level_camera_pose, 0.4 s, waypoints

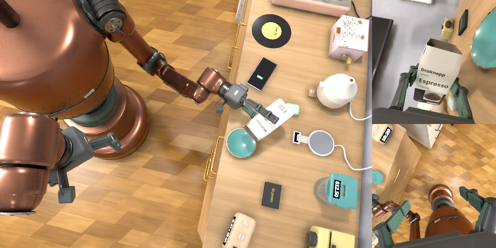R -232 656 84, 0 100 0, -85 0 -53, 138. L 304 914 269, 79 -2 -62, 9 99 7, 76. Camera 1022, 0 96 27, 100 0 0
R442664271500600500415500447138 L576729317579498438509599507076

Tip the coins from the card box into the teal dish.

L572728314577491436534590528074
